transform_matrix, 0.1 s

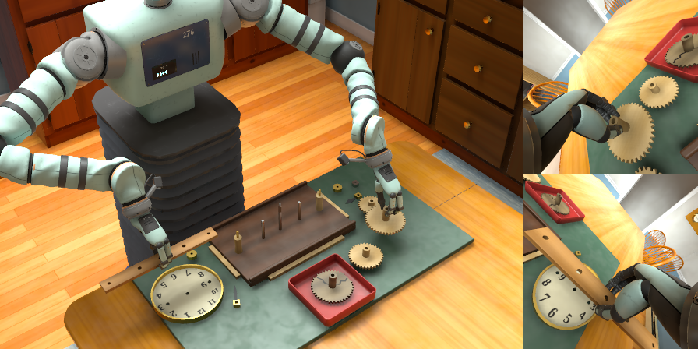R 413 -265 136, 0 0 -100, 100 0 0, 27, tips 13 19 104, 18 59 105, 4 59 105. L 581 271 109, 0 0 -100, -100 0 0, 9, tips 13 -30 104, 21 -52 105, 5 -51 105. Base. Camera 1453 -682 1264, -64 43 -63, 58 81 -3
right matrix: 0.004 1.000 -0.001 0.413 1.000 -0.004 -0.002 -0.265 -0.002 -0.001 -1.000 0.136; gripper: 0.027; thumb: 0.013 0.019 0.104; index: 0.018 0.059 0.105; middle: 0.004 0.059 0.105
left matrix: -0.004 -1.000 0.000 0.581 -1.000 0.004 0.001 0.271 -0.001 0.000 -1.000 0.109; gripper: 0.009; thumb: 0.013 -0.030 0.104; index: 0.021 -0.052 0.105; middle: 0.005 -0.051 0.105
base: 0.000 0.000 0.000

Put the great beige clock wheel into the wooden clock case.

right matrix: 0.004 1.000 0.000 0.413 1.000 -0.004 -0.003 -0.265 -0.003 0.000 -1.000 0.136; gripper: 0.012; thumb: 0.014 0.038 0.099; index: 0.017 0.047 0.102; middle: 0.004 0.054 0.103
left matrix: -0.004 -1.000 -0.003 0.548 -1.000 0.004 0.000 0.243 0.000 0.003 -1.000 0.130; gripper: 0.000; thumb: 0.014 -0.041 0.100; index: 0.019 -0.044 0.103; middle: 0.005 -0.046 0.103
